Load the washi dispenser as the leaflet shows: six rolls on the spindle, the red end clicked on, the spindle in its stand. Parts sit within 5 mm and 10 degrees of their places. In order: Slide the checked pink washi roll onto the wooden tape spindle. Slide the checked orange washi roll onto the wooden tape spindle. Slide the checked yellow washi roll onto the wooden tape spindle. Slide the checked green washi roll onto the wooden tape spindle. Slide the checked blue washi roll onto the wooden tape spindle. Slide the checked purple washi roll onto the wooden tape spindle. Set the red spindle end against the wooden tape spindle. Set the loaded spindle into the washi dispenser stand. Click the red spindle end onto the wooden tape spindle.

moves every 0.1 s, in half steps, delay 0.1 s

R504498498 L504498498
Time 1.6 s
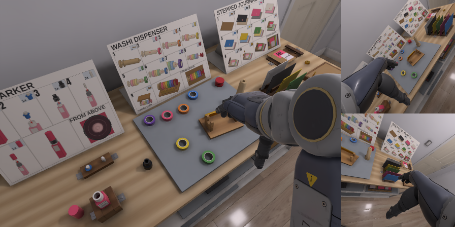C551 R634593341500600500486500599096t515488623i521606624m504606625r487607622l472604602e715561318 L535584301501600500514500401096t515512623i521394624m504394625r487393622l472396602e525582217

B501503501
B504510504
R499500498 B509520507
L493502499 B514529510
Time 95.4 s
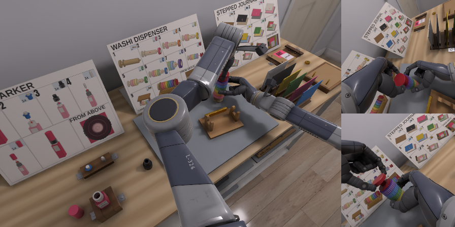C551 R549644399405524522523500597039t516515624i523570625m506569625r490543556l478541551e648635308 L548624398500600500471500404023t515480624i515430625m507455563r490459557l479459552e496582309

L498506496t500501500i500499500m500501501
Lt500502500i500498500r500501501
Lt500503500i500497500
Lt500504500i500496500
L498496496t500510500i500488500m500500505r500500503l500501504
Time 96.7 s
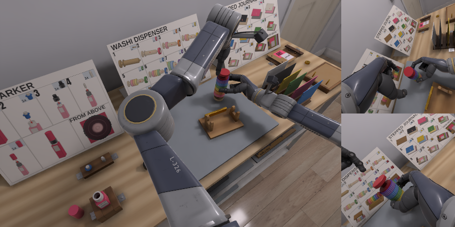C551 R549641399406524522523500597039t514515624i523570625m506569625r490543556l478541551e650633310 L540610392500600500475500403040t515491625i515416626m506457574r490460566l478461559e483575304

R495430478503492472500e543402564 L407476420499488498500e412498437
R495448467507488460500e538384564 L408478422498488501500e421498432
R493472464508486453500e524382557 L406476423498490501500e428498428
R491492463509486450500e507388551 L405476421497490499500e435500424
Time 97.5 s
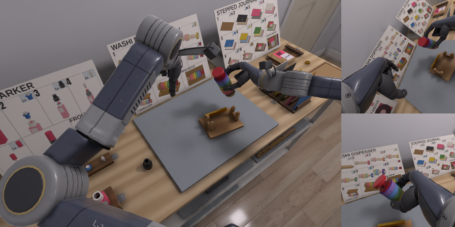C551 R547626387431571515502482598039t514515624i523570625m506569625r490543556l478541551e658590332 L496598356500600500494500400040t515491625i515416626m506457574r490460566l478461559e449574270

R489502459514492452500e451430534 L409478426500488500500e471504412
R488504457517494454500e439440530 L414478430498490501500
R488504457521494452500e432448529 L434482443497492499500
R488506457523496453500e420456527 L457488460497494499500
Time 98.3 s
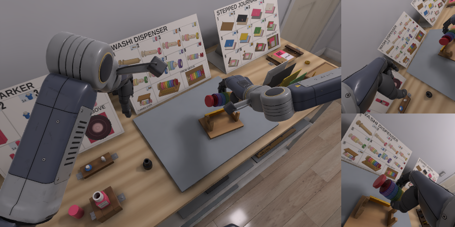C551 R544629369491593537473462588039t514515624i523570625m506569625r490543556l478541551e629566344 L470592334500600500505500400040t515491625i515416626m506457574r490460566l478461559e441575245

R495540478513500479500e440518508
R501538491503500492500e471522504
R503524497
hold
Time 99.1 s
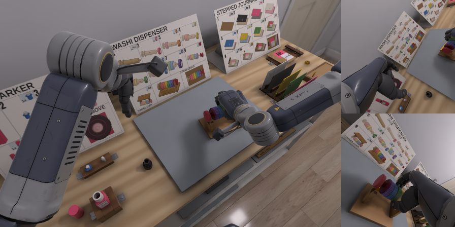C551 R544639365507589546465459584039t514515624i523570625m506569625r490543556l478541551e615570345 L470592334500600499505499400040t515491625i515416626m506457574r490460566l478461559e441575245

R503498497
hold
hold
hold
R504498500t501530493i499484496 L504498498
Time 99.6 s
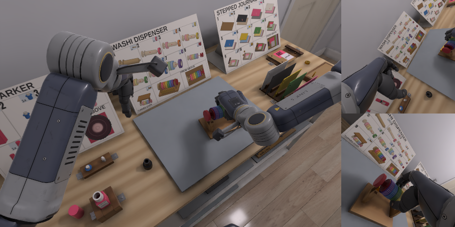C551 R544639365507589546465459584039t516515624i523570625m506569625r490543556l478541551e615570345 L470592334500600499505499400040t515491625i515416626m506457574r490460566l478461559e441575245

L506500499
hold
hold
L502498499
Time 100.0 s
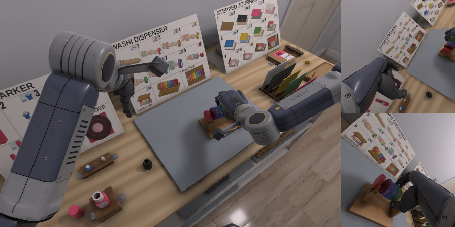C551 R544639365507589546465459584039t516515624i524569625m506569625r490543556l478541551e616570345 L471592334500600499505499400040t515491625i515416626m506457574r490460566l478461559e441575245

hold
R504504498
R506514499
R506522499502500499500
R504526500
R502526499
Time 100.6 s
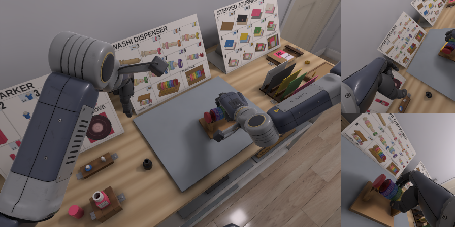C551 R545641365507589546465459584039t516515624i524569625m506569625r490543556l478541551e616572345 L471592334500600499505499400040t515491625i515416626m506457574r490460566l478461559e441575245

R502524499
R503522497e496510502
R503518497e496506502
R502510499e494502501
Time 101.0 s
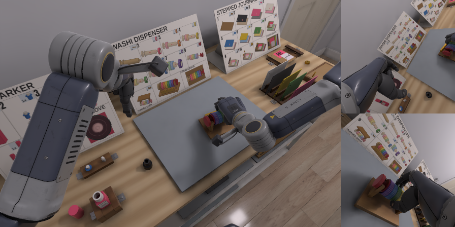C551 R545648366507588546465459584039t516515624i524569625m506569625r490543556l478541551e614576346 L471592334500600499505499400040t515491625i515416626m506457574r490460566l478461559e441576245

Re496502500
R501500497
hold
hold
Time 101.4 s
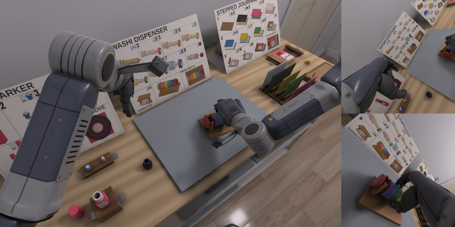C551 R545649366507588546465459584039t516515624i524569625m506569625r490543556l478541551e614577346 L470592334500600499505499400040t515491625i515416626m506457574r490460566l478461559e441575245

hold
R502500499t500517498i499491498m500492498
Rt500502500i500499500m500499500
Rt500499500i500501500m500501500
Rt501498500i500503500m500503500
Rt500497500i500504500m500504500
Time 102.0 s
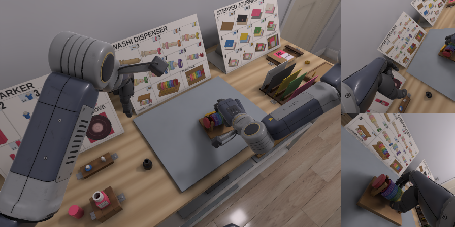C551 R545650366507588546465459584043t515513625i524570626m506570625r490543556l478541551e614577346 L471592334500600499505499400040t515491625i515416626m506457574r490460566l478461559e441575245

R503496497t500495500i500510500m500509500r500499502l500499501
R501484493t500493500i500512500m500512500r500498503l500499503
R501468491t500498500r501497504
R501452487t500501500r500499506l501499505
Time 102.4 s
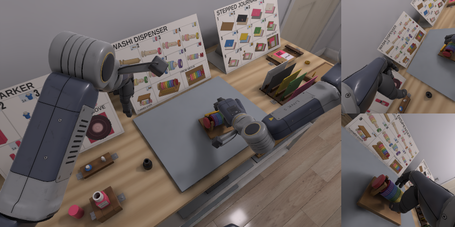C551 R545648365507588546465459584057t515508625i524580626m506579625r490542558l478541552e614576346 L471592334500600499505499400040t515491625i515416626m506457574r490460566l478461559e441575245

R502442480e506464498
R506440467r500500504e503460497
R509438455r500500502l500500502e500464496
R510440448r500500502e501470497
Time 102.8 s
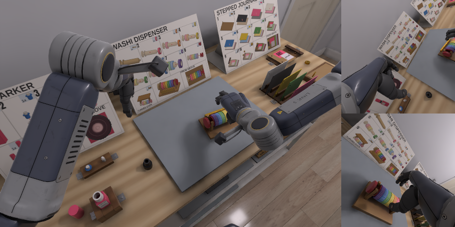C551 R545636361507588546465459584061t515509625i524584626m506584625r490541564l479540557e615569345 L471592334500600499505499400040t515491625i515416626m506457574r490460566l478461559e441575245

R512444447l500500502e496474495
R512456456499500498500e494478496
R508468468e497484499
R506484482e497492499
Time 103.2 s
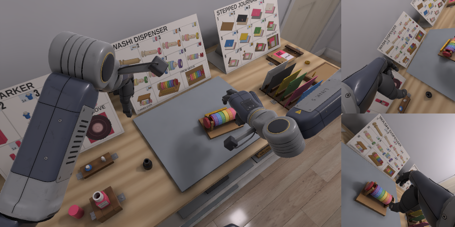C551 R547625350507588546464459584061t515509625i524584626m506584625r490541566l478539559e614563344 L471592334500600499505499400040t515491625i515416626m506457574r490460566l478461559e441575245

hold
R502498499
hold
hold
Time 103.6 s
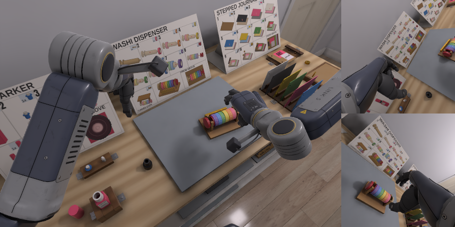C551 R547623348508588546464459584061t515509625i524584626m506584625r490541566l478540559e614562344 L470592334500600499505499400040t515491625i515416626m506457574r490460566l478461559e441575245

hold
hold
hold
hold
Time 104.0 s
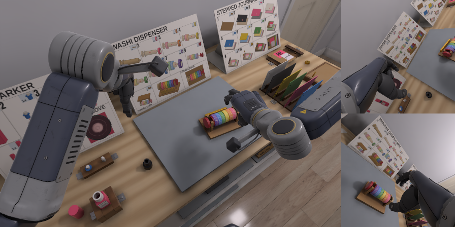C551 R547622348508588546464459584061t515509625i524584626m506584625r490541566l478540559e614562344 L471592334500600499505499400040t515491625i515416626m506457574r490460566l478461559e441575245

hold
hold
hold
hold
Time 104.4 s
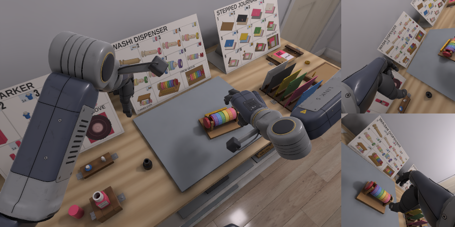C551 R547622348508588546464459584061t515509625i524584626m506584625r490541566l478540559e614562344 L471592334500600499505499400040t515491625i515416626m506457574r490460566l478461559e441575245

done
